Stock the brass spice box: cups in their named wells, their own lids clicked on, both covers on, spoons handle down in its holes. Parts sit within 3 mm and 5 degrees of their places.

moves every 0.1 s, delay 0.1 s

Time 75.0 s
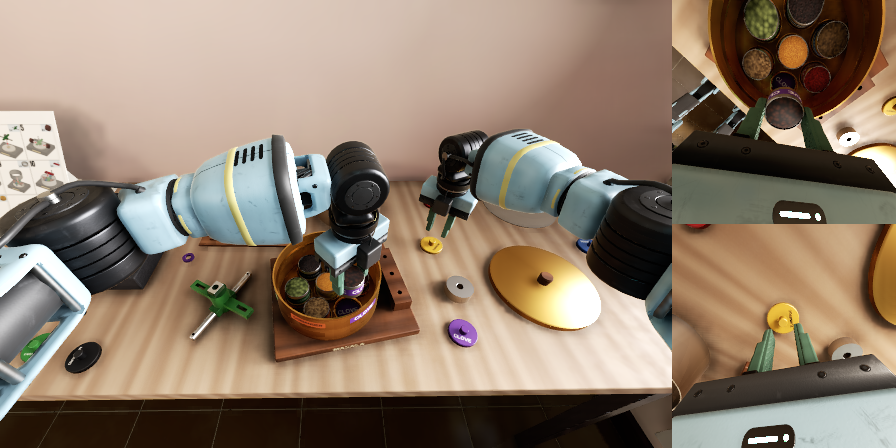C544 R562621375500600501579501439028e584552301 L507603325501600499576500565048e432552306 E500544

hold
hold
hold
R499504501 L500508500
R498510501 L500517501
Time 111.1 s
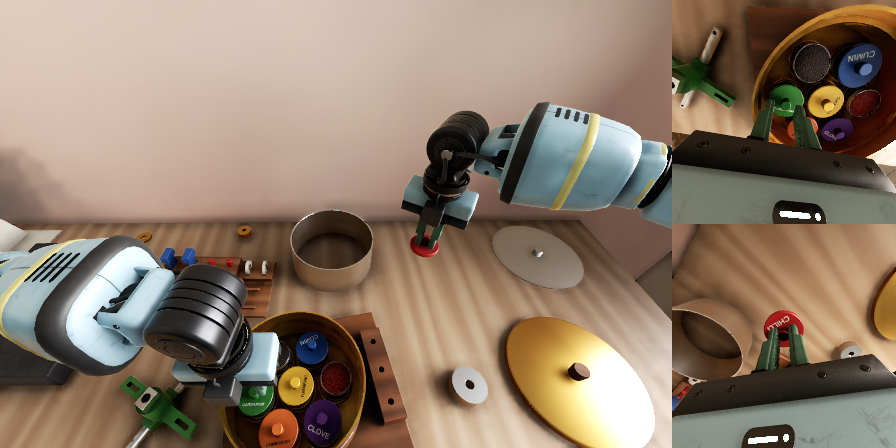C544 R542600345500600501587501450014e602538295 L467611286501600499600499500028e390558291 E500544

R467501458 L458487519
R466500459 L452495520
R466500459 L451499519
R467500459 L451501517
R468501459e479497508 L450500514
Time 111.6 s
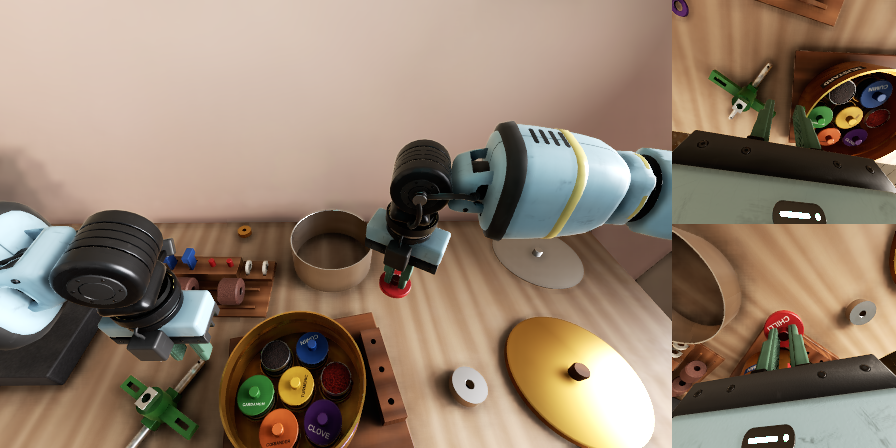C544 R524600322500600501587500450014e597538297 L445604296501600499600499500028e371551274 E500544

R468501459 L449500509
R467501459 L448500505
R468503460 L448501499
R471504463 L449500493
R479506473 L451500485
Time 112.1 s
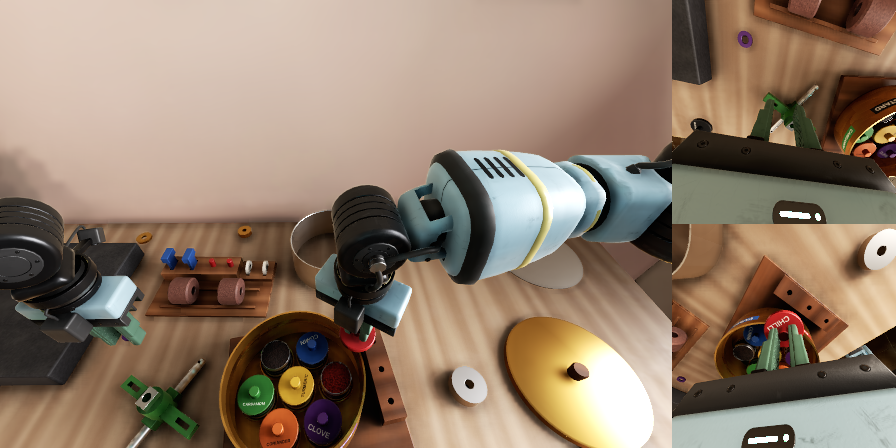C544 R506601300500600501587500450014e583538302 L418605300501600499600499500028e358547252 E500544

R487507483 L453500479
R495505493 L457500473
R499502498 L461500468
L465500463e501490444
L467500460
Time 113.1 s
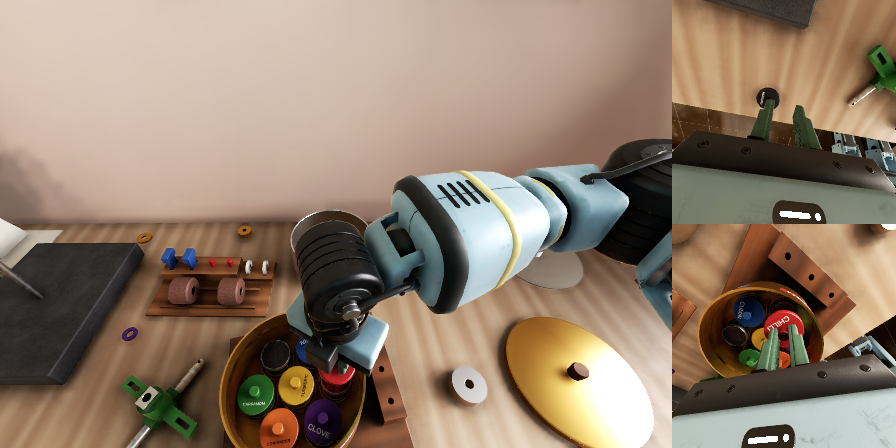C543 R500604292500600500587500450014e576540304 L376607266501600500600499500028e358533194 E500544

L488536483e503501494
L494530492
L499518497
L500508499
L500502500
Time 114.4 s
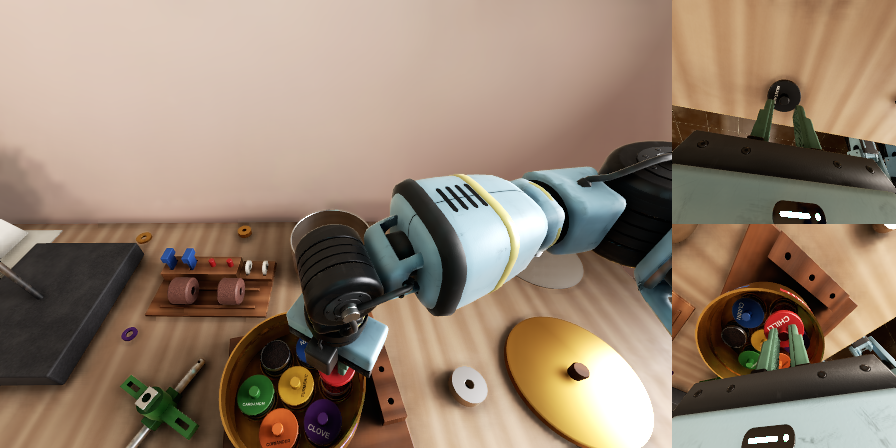C543 R500606292500600500587500450014e576540304 L371624257500600500600500500028e360533190 E500544

R500530500e497514500 L500519501
R500526500 L499516501500501500500
R500518500 L500511500500501500480
R500512500
R500513499
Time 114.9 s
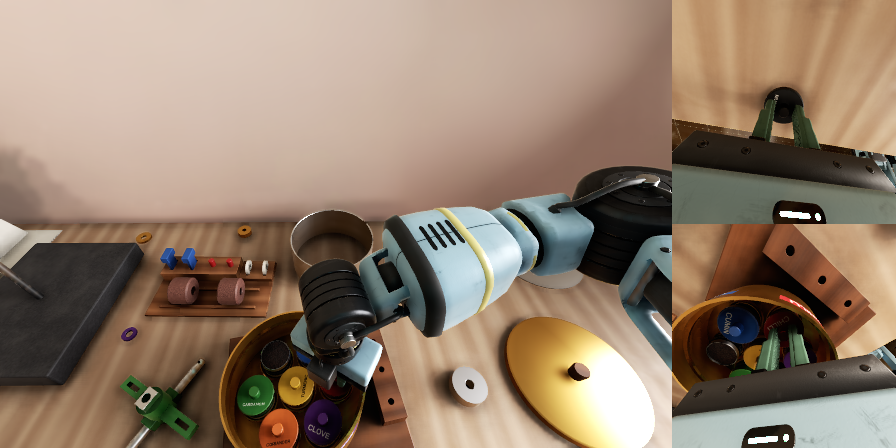C544 R500618292500600500587500450014e575547304 L371632257500600500600500499018e358534195 E500544

R500517499
R500520500
L500495502
R500519500 L500487502
R500510500 L501473504e506498485
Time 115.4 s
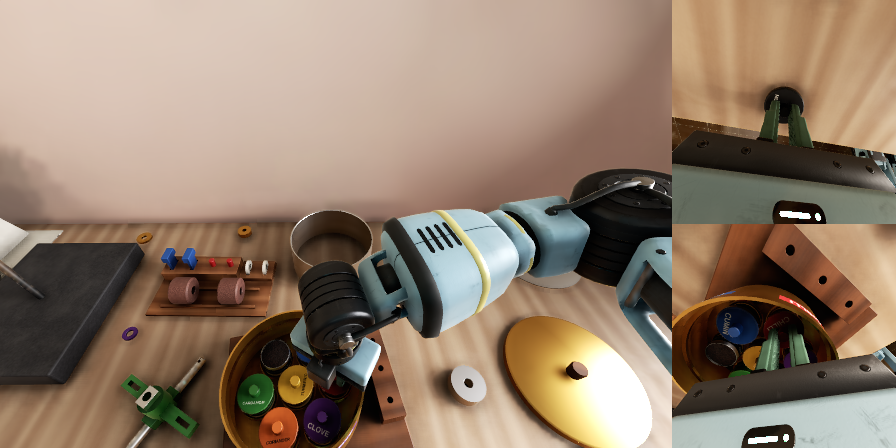C543 R499618293500600501587501450014e574548305 L371630257500600500600500499014e358534195 E500544

R500502499499500500513 L502461507e507498484
R500499500 L507454512e504498491
L512454518e499499503
L518460527e491504518
R500498500 L523470535e486509535
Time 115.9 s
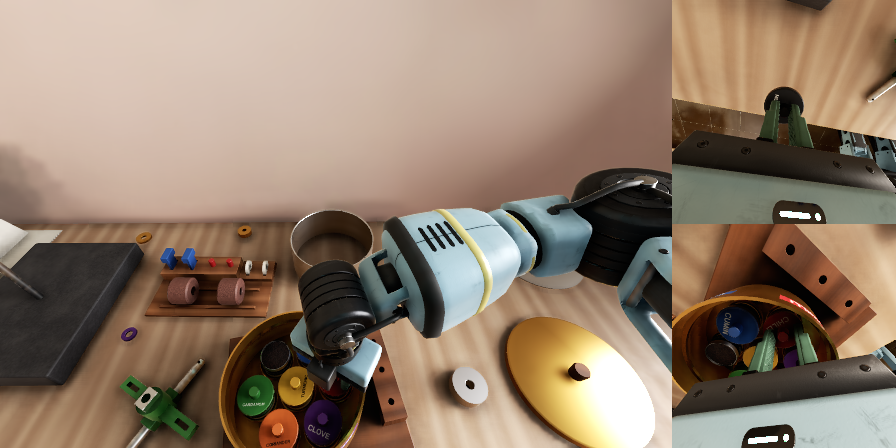C544 R499618292500600500587500450027e574547304 L375609263499600500600501499014e360533190 E500544

R500490500 L527481542
R502481501 L530492544
R509469508 L532496544
R519467514500501500505 L534500541
R531476523500503500500 L538501537
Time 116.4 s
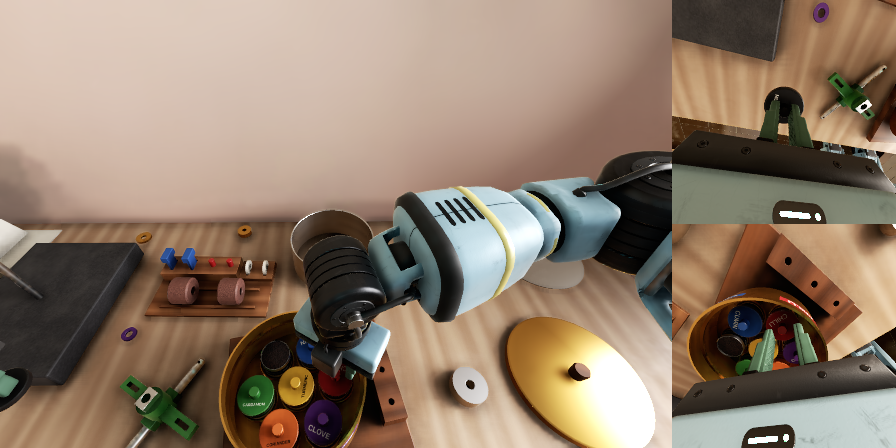C544 R502608294500600500587500450027e577543304 L391602285500600499600500499014e353538216 E500544

R540489529500504500500 L542501534
R545497532500505500500e544494485 L546500528
R546500532500505500500 L549500522e512508553
R545500531500505500500 L551500514
R546500530500505500500 L553501507
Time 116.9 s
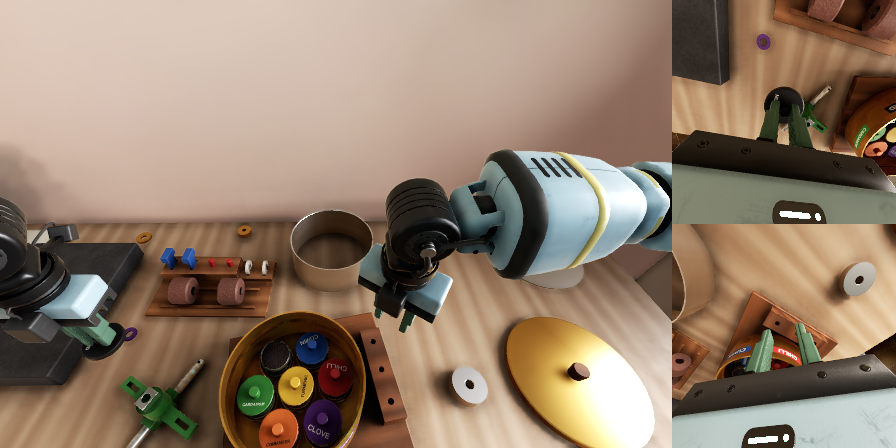C544 R527603311499600501582501442032e603538295 L418602301499600499600501499014e359546253 E500544

R547501528500505499500 L554501501
R547501528500505499500 L553500496
R547501527500505500500 L552501491e527505542
R548500526500505500500 L552501487e531504541
R549500525500505500500 L551500484e535505540
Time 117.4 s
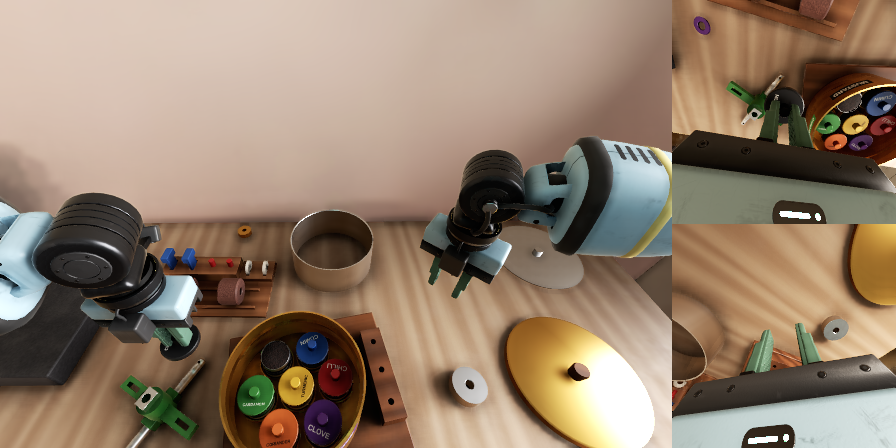C544 R550603325499600500576501436032e615539286 L444602299500600499600500499014e370549273 E500544

R549500524500505500500 L550500481
R549501523500505499500 L548501480
R550499523501505499500e512497487 L545500481
R550501522501505500500 L534501485
R550500521500505500500 L522500491
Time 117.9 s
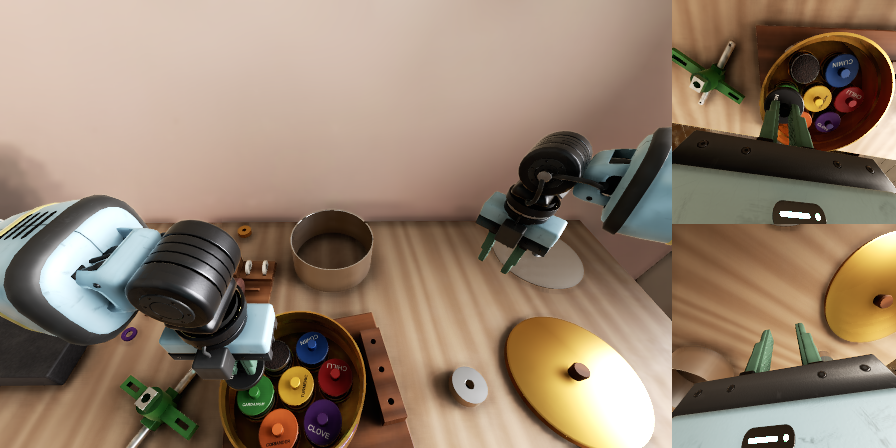C544 R580603339499600501569501428032e626539276 L471602288500600499600500499014e395553294 E500544

R550500520500505499500 L510500495
R550500520500505499500 L503500499
R551501519500505500500
R552500518501504500500
R551500517501503499500
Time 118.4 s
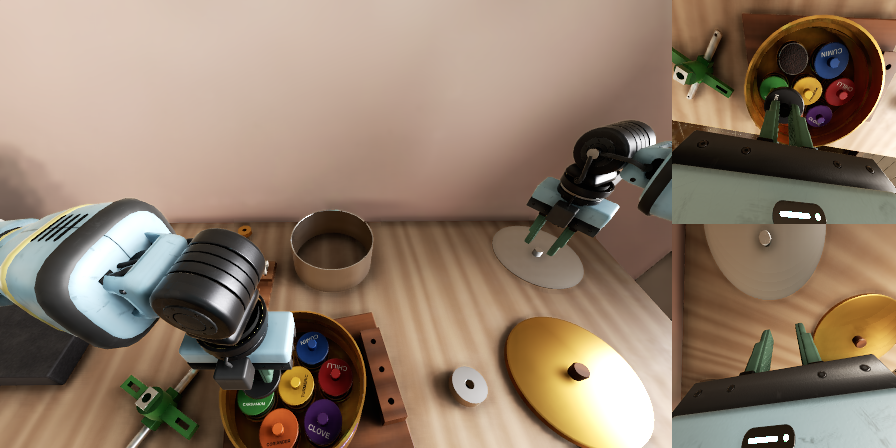C544 R605603348499600500563501422032e627540274 L474602287500600499600500499014e398553296 E500544

R546500515500502499500
R535500512
R522500508500501500500
R510500504
R503500501
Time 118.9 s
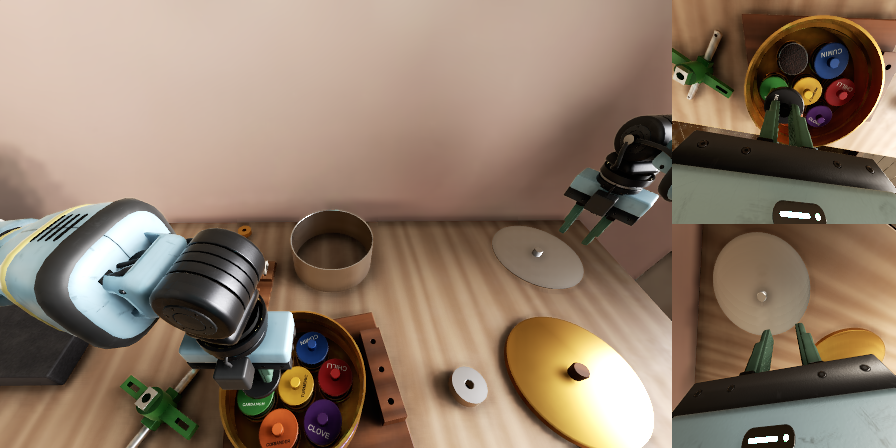C544 R625603354499600500561501420032e625542277 L474602287500600499600500499014e398553296 E500544

hold
hold
B501500500
B509499500
B523499500
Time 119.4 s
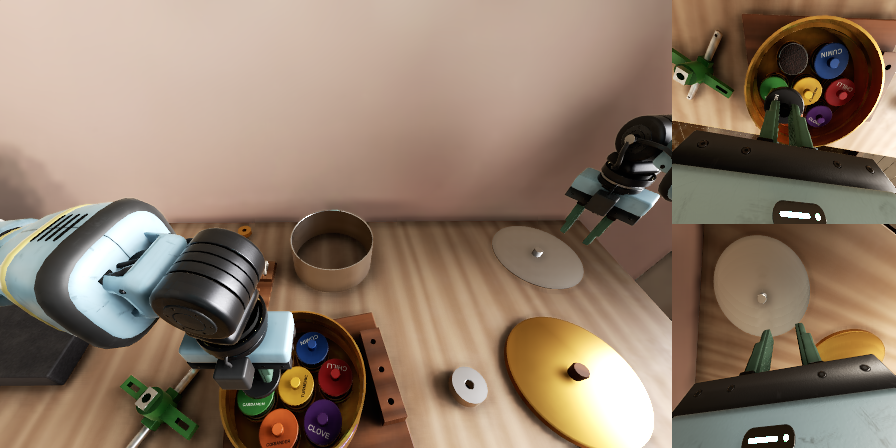C543 R625603355500600501561501421032e625542278 L474602287500600499600500499014e398554297 E500544

B533498500
B533498500
B521499500
hold
hold
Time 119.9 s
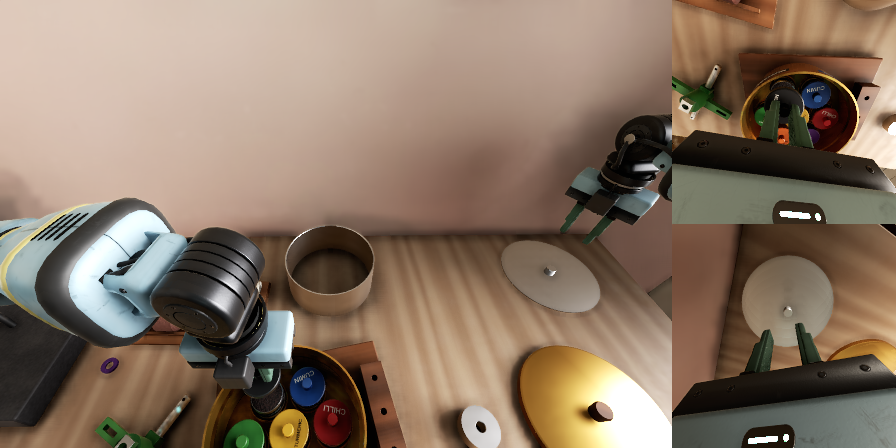C544 R625604354500600500561500421032e625542276 L474603286500600498600500499014e398553294 E500544

hold
hold
hold
hold
hold
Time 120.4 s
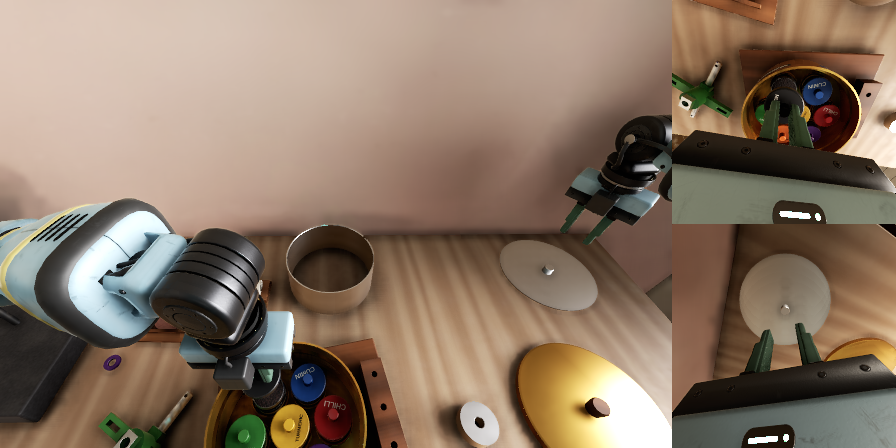C544 R625603354500600500561500421032e625542277 L474603287500600499600500499014e398553296 E500544

hold
L500500500
hold
R500506500 L500500500
R500515500
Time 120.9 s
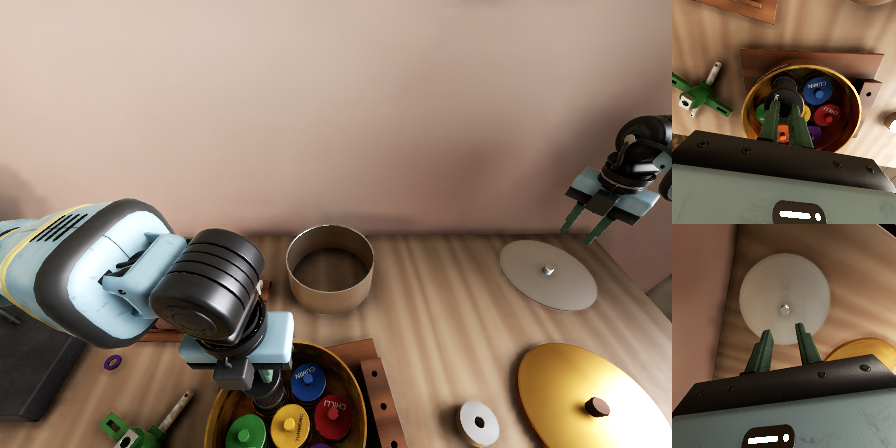C544 R625603355500600500561501421032e625542277 L474602287500600499600500499014e398553296 E500544

R500528500
R500540501
R501538500
R500527500
R500515500
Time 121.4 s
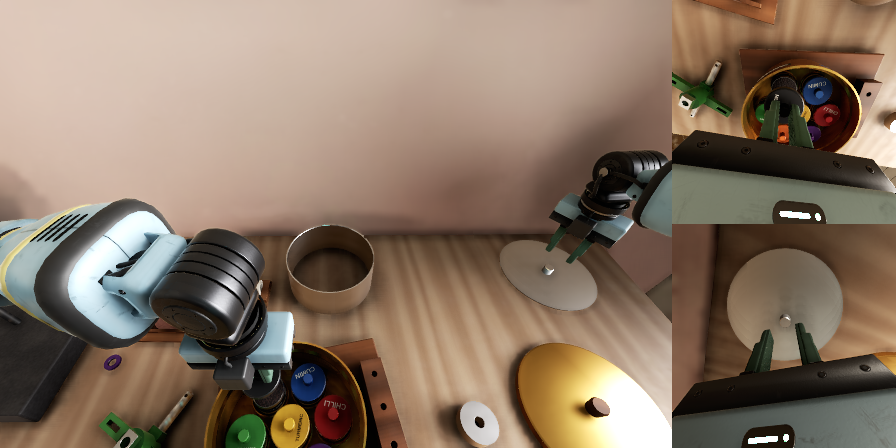C544 R625620355499600500561500420032e623549279 L474602287500600499600500499014e398553296 E500544

hold
hold
hold
hold
R500505499 L500509500
R499512498 L500519501
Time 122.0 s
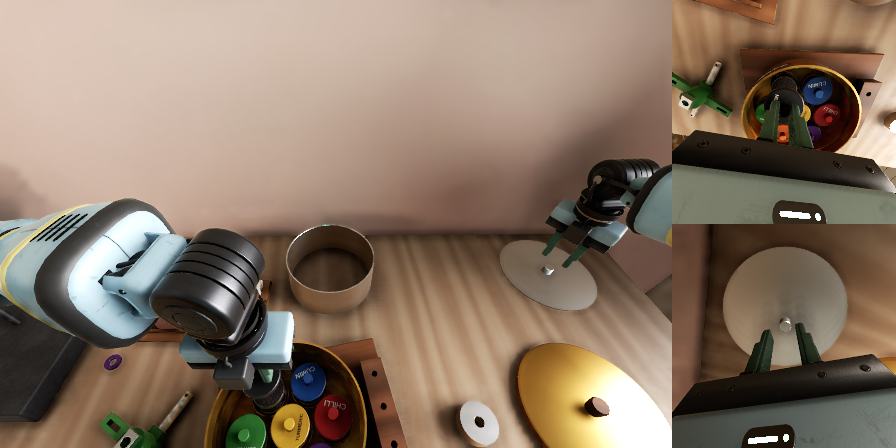C544 R625623355499600500561501420032e622551279 L474604287500600499600500499014e398554296 E500544

R498518498500500499500 L500529501
R499520499 L500534501
R499517500 L499529501500500499500
R500510500501501500477 L500521500
R500504500 L500515500
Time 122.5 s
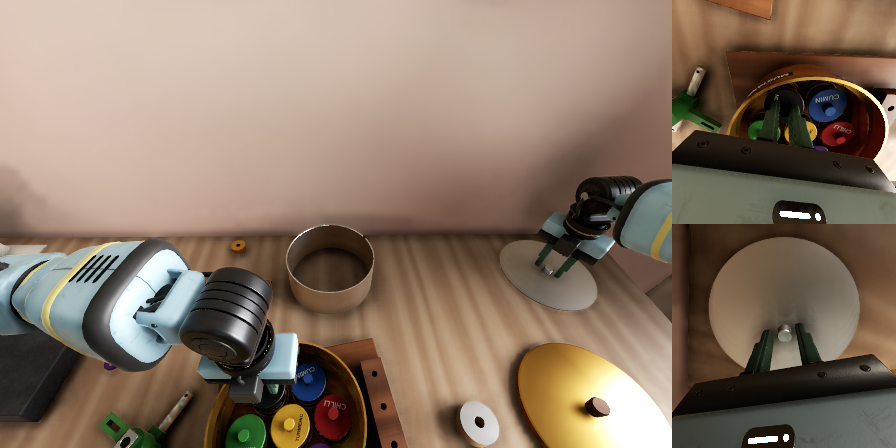C544 R624632354500600501560501420025e621555279 L474619287501600499600499499014e397563293 E500544

R501502499500499500500 L500513499
L500517500
R500500501 L500519500
R500496502 L500520499
R499488502 L500518499
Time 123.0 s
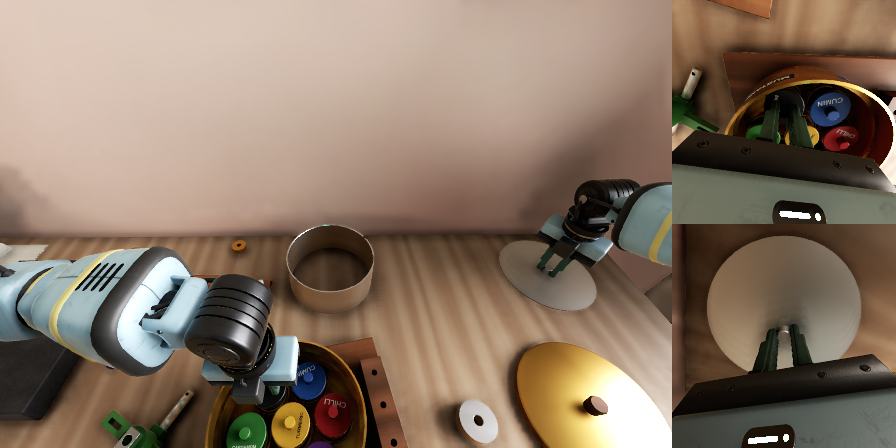C543 R624632354500600501561501421018e621555280 L474620288501600500600499499014e396564294 E500544

R497473501 L500510499
R494460499 L500501499499500500513
R486453496500499500500 L500499500e501496502
R478452492500497500500
R468460488500496500500e509479491
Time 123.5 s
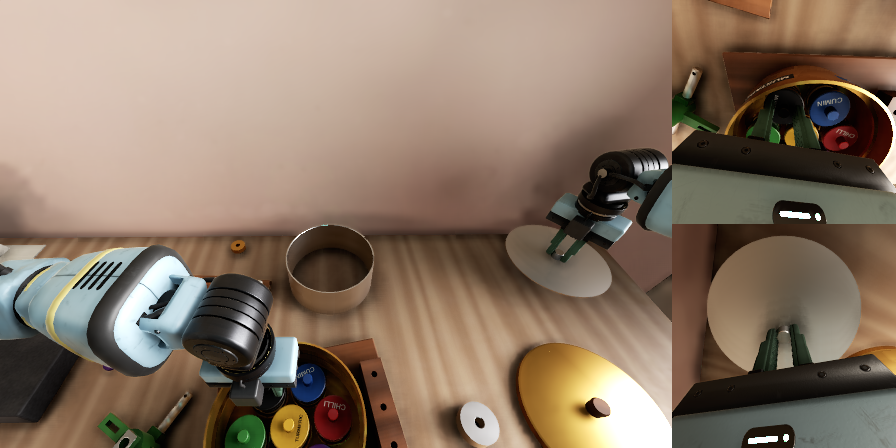C544 R620614352501600501562500421018e625547276 L473619287500600499600500499027e397563293 E500544

R460469485500496501500e506483493 L500498499
R454480483499496501500e503490496 L500489499
R451488482500496500500e501494499 L500478500
R449496481499496500500e498498502 L498465502499501500500
R449497481500496501500e496498505 L495453505499503500500
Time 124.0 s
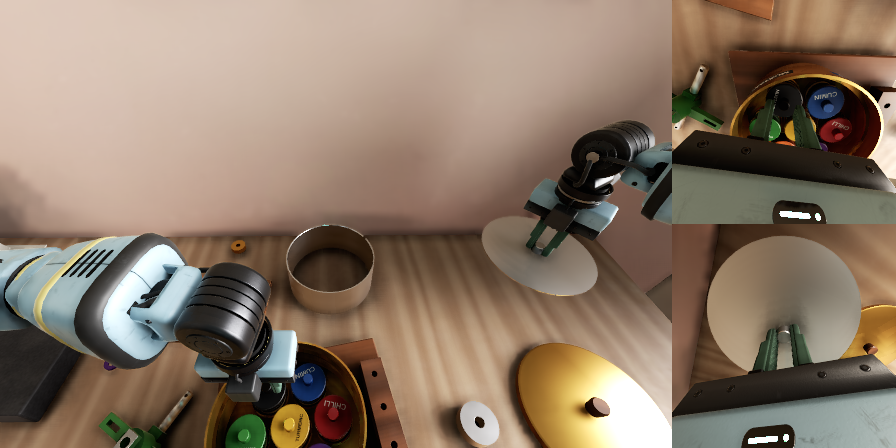C544 R597602343501600501568500426018e629540272 L473613287501600499600499499027e397560294 E500544

R449499481500495501500 L489450511497506500500
R450501481499495500500 L483454516495508501519
R449499482499496500500 L476460524494511501500
R449501481500496500500 L469470531493514501500
R449500481500496500500e483498517 L464482535492515502500e483484488
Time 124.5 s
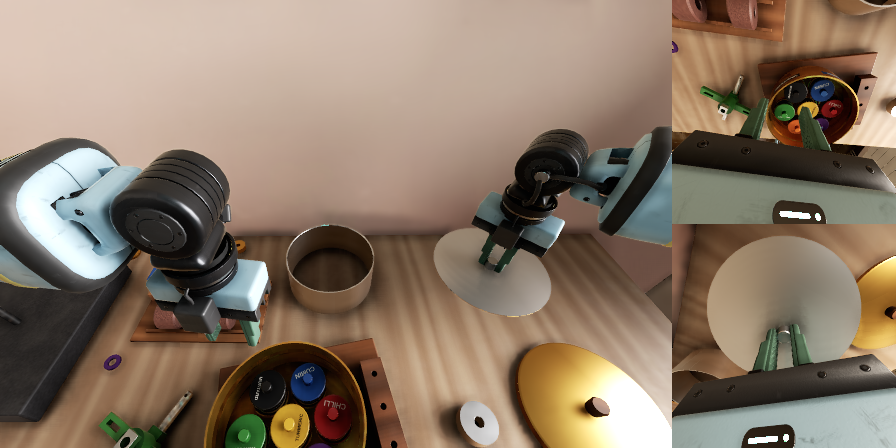C544 R569601333501600501573500432018e624540278 L465588296499600491599499484046e391546293 E500544

R449500481500495501500e479497519 L462490537492516502500e487481490
R449500482500495501500e477498520 L460496538492516503500e491478492
R450501481500496500500e473500521 L459499537492516503500e495478496
R450499481500496500500e470500522 L458499536493516504500e499479497
R450499481500496500500e467500521 L455500534493516505500e502479499
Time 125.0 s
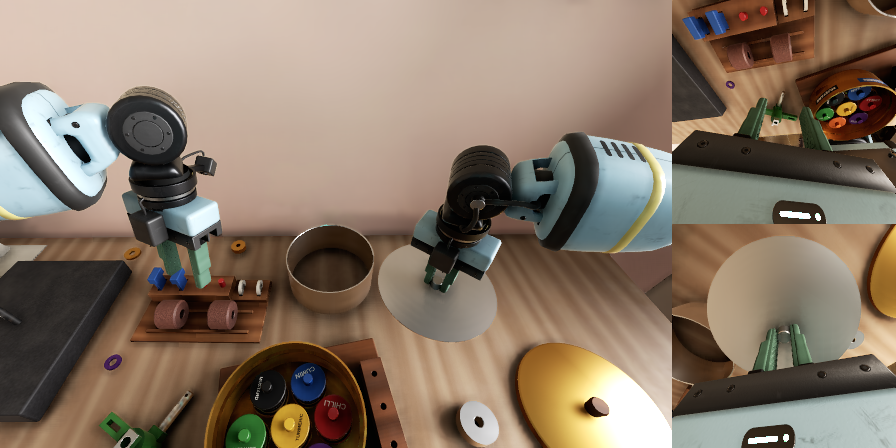C544 R542602323501600501579500438018e612539288 L444584317490597478590499456046e384536288 E500544

R449499481500496501500e464500521 L453500532494517505500e504476499
R450500481499495501500e462501520 L452500530494517505500e506479499
R450500481499495500500e459501518 L450500528494517506500e506483501
R450499482500496500500e456500516 L448499525495517506500e505490501
R449500481500496500500 L446500521495516507500e501497500
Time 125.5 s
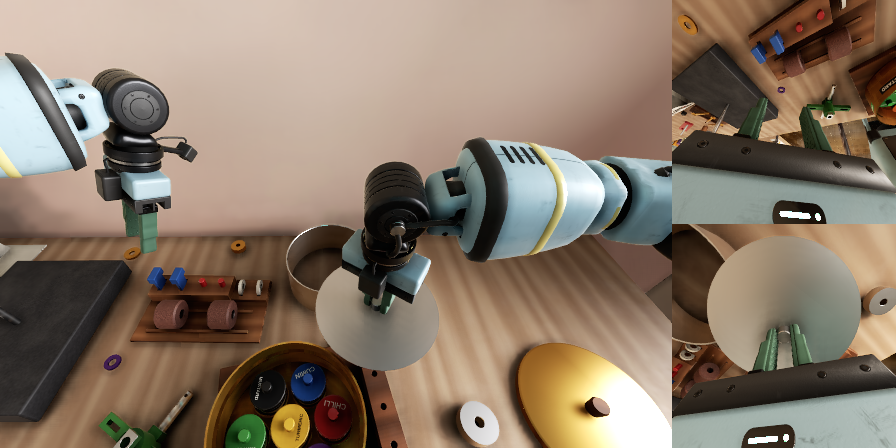C544 R514602313501600501584500445018e592539299 L417584333474592471572499431046e386525288 E500544

R449500481500496501500 L444500518495516508500e498500498
R451500482 L443500515495517508500e496501497
R456501483500498500500 L443500511496517508500e492503495
R466499487 L443499507496517508500e489499490
R478500491 L442500503496517508500
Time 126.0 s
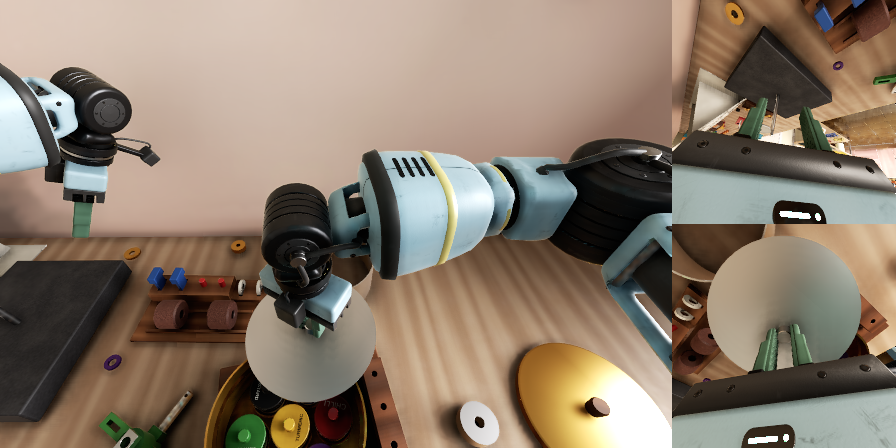C544 R488602304501600501587500450018e567540305 L387584342455585474549499413046e384525286 E500544

R490499496 L442499500497517509500
L443499497498517509500
L444499493498516509500
R500500500 L444499490498516509500
L445498487499516508500
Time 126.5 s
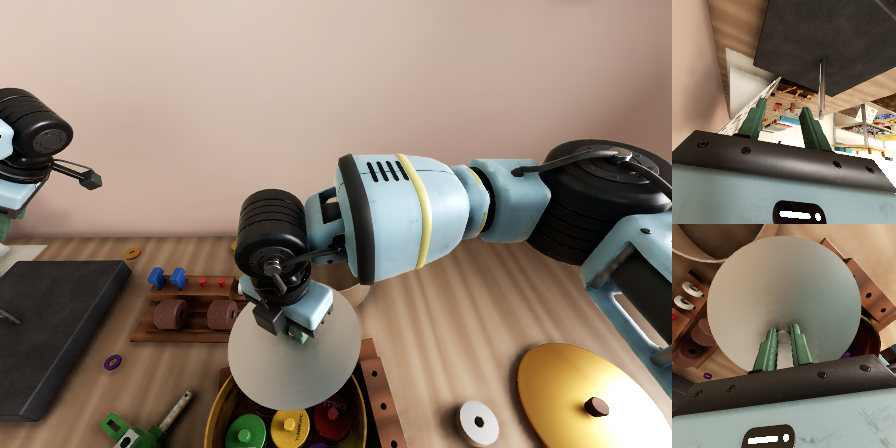C544 R484602302500600501587500450018e561540305 L355583340436575486520499402046e374526276 E500544

L446499485499516508500
L447498483500516509500e474514457
L449499481501516509500e475521453
L450499478501516508500e478524450
L450499476501515508500
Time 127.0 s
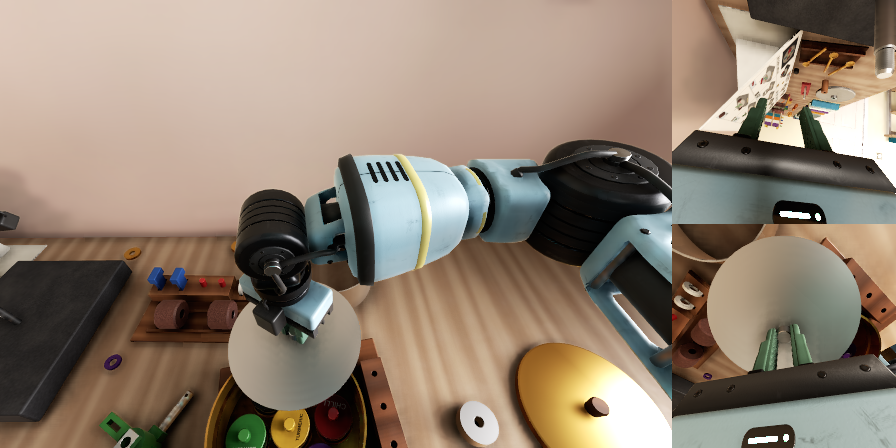C544 R484602302500600501587500450018e561540305 L327583332424564508490500401046e360532255 E500544

L451502476501513508500
L453508477501511506500
L458519479501509504500
L466527482501506503500
L479527488501503502500
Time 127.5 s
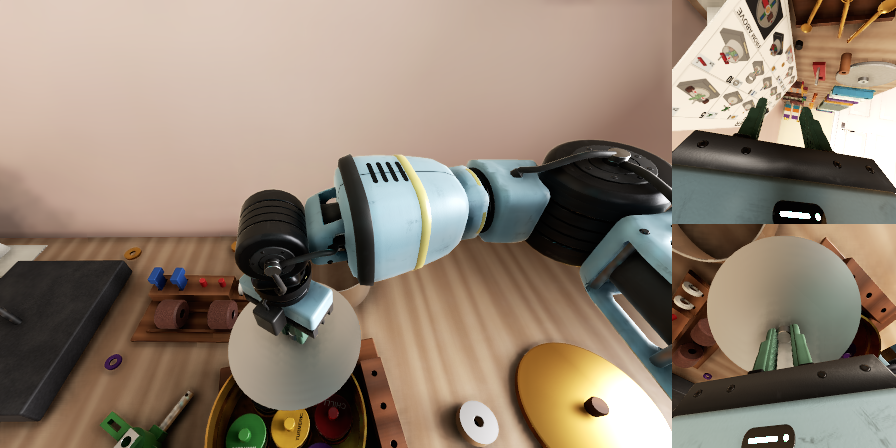C544 R484602302500600501587500450018e561541305 L302588320421556525469499405046e353542232 E500544

L492521495
L499512499
hold
L500500500
hold
B499500500
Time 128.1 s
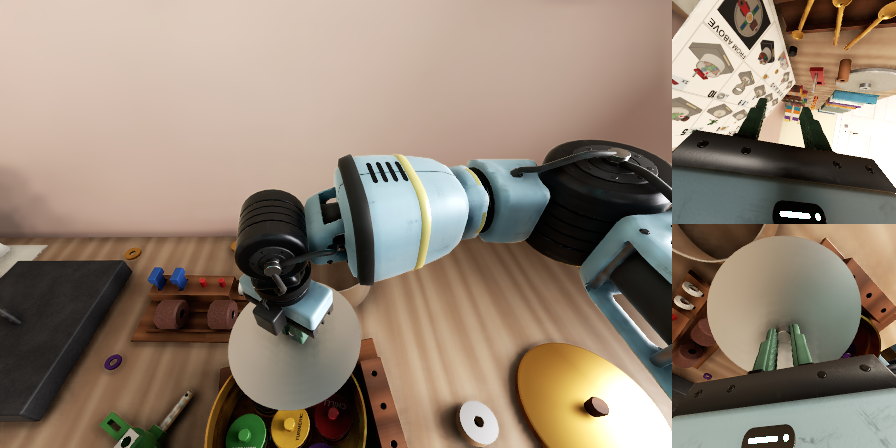C544 R484602302500600501587500450018e561540305 L298595317421555527467499405046e353544230 E500544

B490500500
B476501500
B461501500
B452501500
B451501500
